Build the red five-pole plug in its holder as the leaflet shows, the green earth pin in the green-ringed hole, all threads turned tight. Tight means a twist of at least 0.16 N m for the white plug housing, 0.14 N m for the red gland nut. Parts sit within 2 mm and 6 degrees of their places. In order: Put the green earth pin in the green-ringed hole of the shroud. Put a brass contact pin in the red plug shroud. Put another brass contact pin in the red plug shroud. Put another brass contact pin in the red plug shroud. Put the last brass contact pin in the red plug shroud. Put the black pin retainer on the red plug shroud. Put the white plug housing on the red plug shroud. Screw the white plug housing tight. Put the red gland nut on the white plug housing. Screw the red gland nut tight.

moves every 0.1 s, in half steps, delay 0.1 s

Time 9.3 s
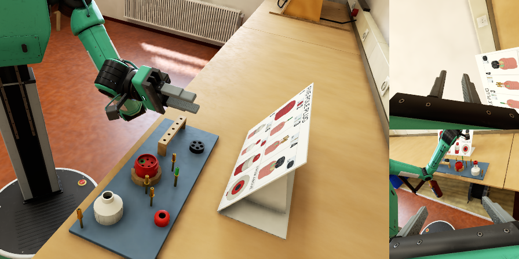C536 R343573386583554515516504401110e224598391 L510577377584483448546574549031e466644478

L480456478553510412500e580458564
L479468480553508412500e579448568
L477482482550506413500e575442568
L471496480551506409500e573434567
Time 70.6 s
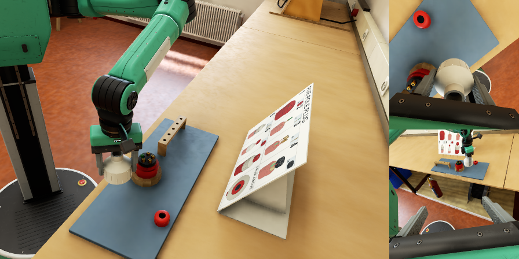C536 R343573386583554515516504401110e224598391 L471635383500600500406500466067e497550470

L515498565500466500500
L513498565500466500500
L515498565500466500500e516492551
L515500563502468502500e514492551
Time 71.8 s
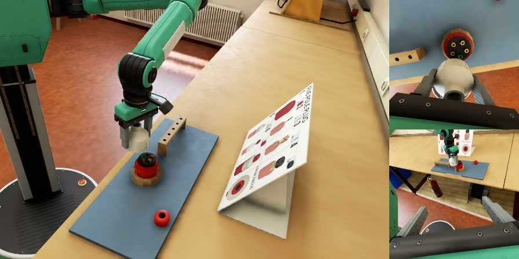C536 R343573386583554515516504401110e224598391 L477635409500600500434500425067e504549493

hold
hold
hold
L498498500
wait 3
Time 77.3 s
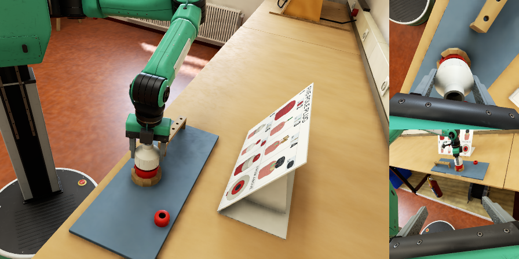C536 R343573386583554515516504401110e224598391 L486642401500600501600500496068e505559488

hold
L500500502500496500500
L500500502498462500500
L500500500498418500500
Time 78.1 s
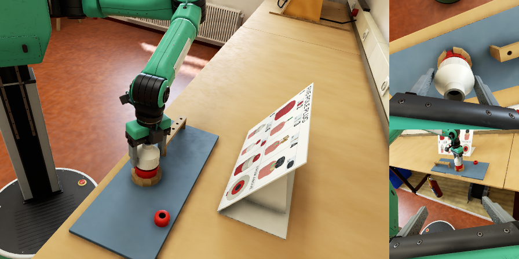C536 R343573386583554515516504401110e224598391 L486642400500600500562500579077e505558487

L500498504500392502500
L500498502500392500500
L500498502500392500500e498494496
L500498502500394500500
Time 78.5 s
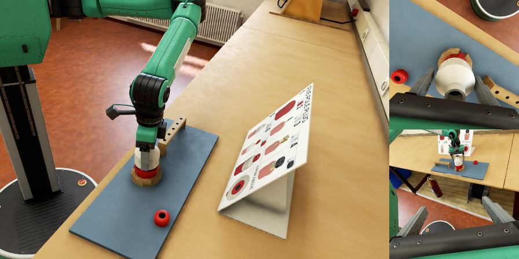C536 R343573386583554515516503401110e224598391 L486642401500600500494500600077e505558487

L500498502500392500500
L500500504500390500500e498496496
L500498504500392500500
L498498502500392500500e497492492
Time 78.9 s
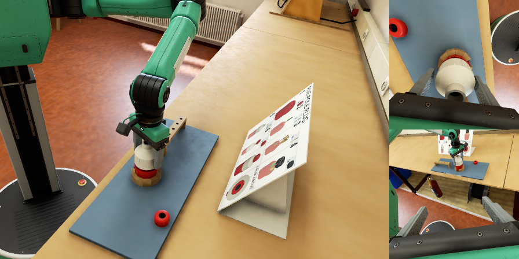C536 R343573386583554515516504401110e224598391 L486642401500600500422500562077e504556487

L500498502500392500500
L500498502500392500500
L500498504500392500500e498492498
L500498504500390500500
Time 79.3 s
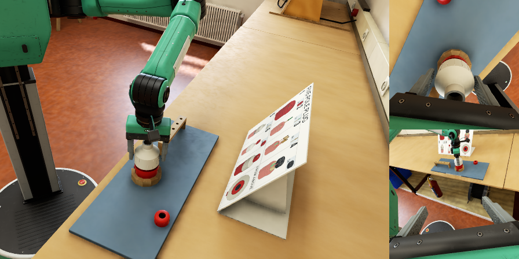C536 R343573386583554515516504401110e224598391 L486642401500600500401500484077e504555486

L498498502500392500500
L498498502500392500500e496490494
L500498502500392500500
L500498502500394500500
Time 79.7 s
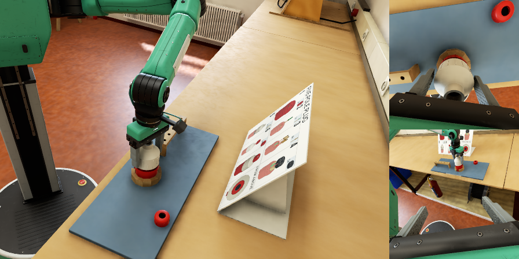C536 R343573386583554515516504401110e224598391 L486642401500600500455500411077e503552486

L500498502500392500500e496490494
L500498502500394500500
L500498502500428500500
hold
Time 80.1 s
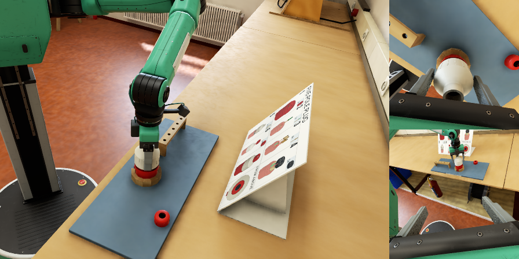C536 R343573386583554515516504401110e224598391 L486642401500600500524500403077e503551485

L500498504500496500500
L500498504500500500460
L500498502500500500460
L500498502500500500460
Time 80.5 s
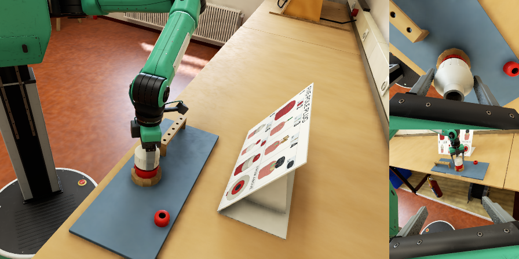C536 R343573386583554515516503401110e224598391 L486642401500600501526500404068e503551485

L500498502498500500490
L500498502498504500490
L500500500500538500490
L500500500500582500500e500506496
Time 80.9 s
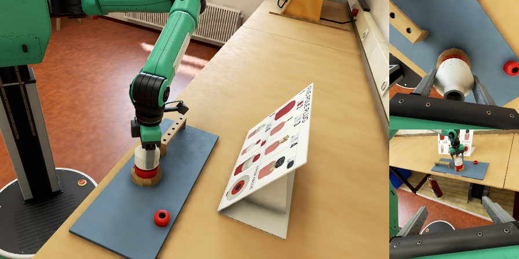C536 R343573386583554515516503401110e224598391 L486642401500600501514501401068e503551485

L500500502498604500500
L500500502498608500500
L500500502498608500500e500506498
L500500502498608500500
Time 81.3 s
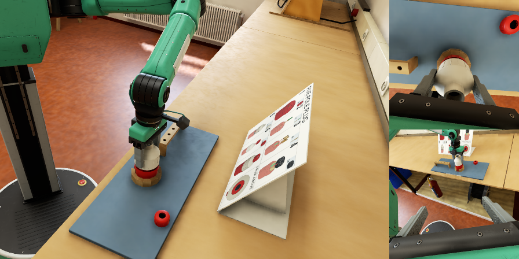C536 R343573386583554515516503401110e224598391 L486642401500600500446500416068e503553486

L500500502498608500500
L500500502498608500500
L500500502498610500500e500508496
L500500502498610500500
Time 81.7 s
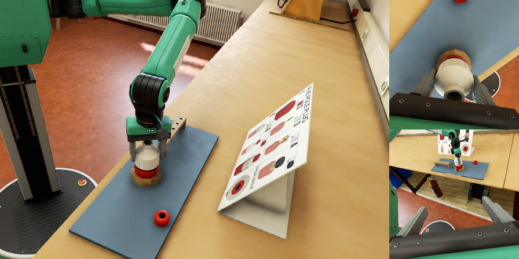C536 R343573386583554515516503401110e224598391 L486642401500600500401500483068e504554486

L500500502498608500500
L500500502498608500500
L502500502498608500500e500504498
L502500502498608500500
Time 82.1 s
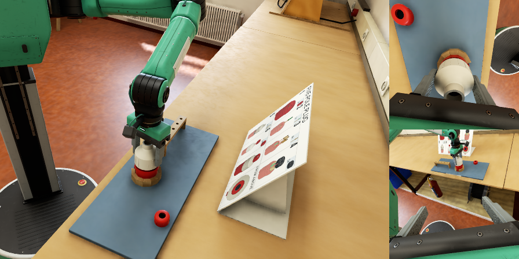C536 R343573386583554515516504401110e224598391 L486643401500600500422500562068e504556487

L500500502498608498500
L500500500498608498500
L502500500500610500500e500506498
L502500500498610500500
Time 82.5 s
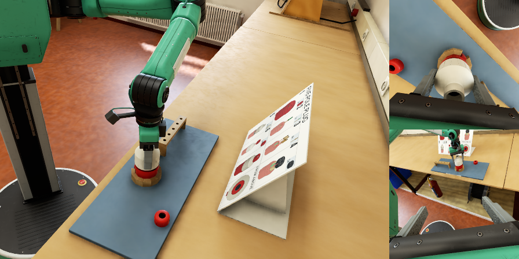C536 R343573386583554515516503401110e224598391 L486643401500600501504499600068e505558487

L502500500498608500500e500504498
L502500500498608500500
L500500500498608500500
L500500500498610500500e500502500
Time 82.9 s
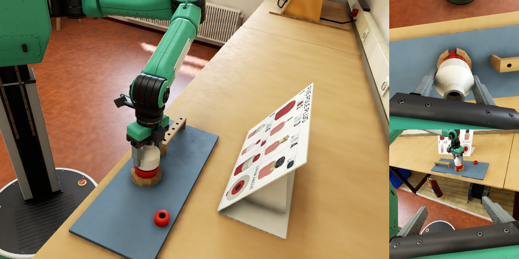C536 R343573386583554515516504401110e224598391 L486643401500600501577500564068e505559488

L500500500498610500500
L500500500498606500500
L500500500498570500500
L500500500498528500500
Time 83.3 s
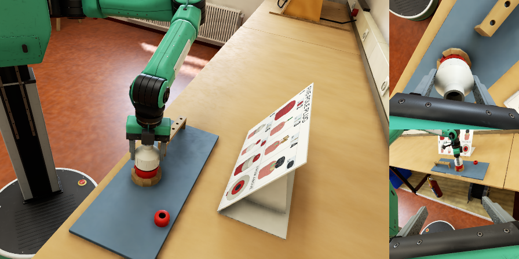C536 R343573386583554515516503401110e224598391 L486643401500600501600500497068e505560488

hold
hold
L500500500498498500510
L500500500498498500509
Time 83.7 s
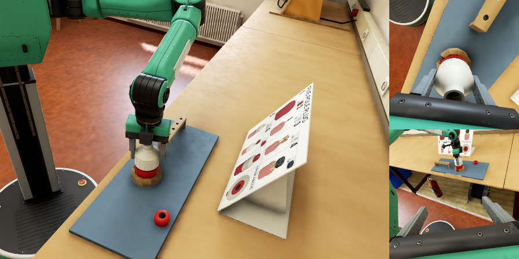C536 R343573386583554515516503401110e224598391 L486643401500600501600500495068e505560488

hold
hold
L500498504500484500500
L500498504500444500500e498494496
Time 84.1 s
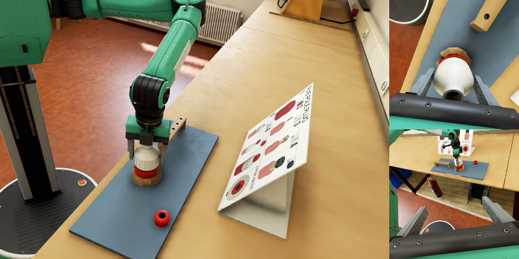C536 R343573386583554515516504401110e224598391 L486643401500600500600500500077e505560488

L500498502500412500500
L498496502500402500500
L498498502500400500500e498494496
L500500502500400502500
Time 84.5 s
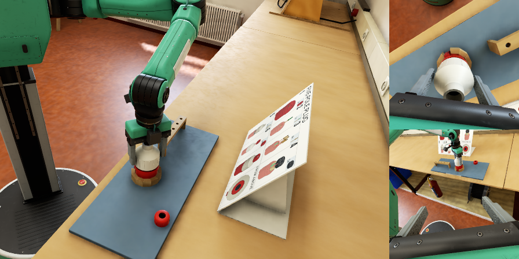C536 R343573386583554515516504401110e224598391 L486643401501600500575500566077e505559488

L500498502500400502500
L500498504500398500500e498494496
L500498504500400500500
L498498502500400500500
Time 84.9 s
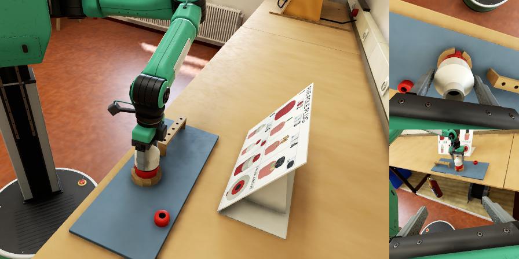C536 R343573386583554515516504401110e224598391 L486643401500600500517500598077e505558487

L498498502500398500500e497492492
L500498502500400500500
L500498502500400500500
L500500504500400502500
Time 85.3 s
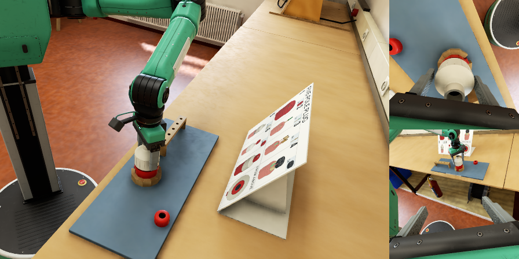C536 R343573386583554515516504401110e224598391 L486643401500600501436500577077e504556487

L500498502498400500500e498490498
L500498502500400500500
L500498502500398500500
L500498502500400500500
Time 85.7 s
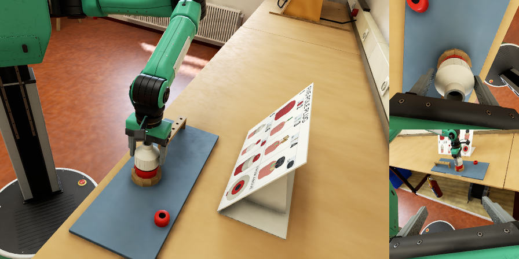C536 R343573386583554515516504401110e224598391 L486643401500600500400500509077e504555486

L500498502500402500500e497492492
L500498502500400500500
L498498504500400500500
L498498504500398500500e496492494
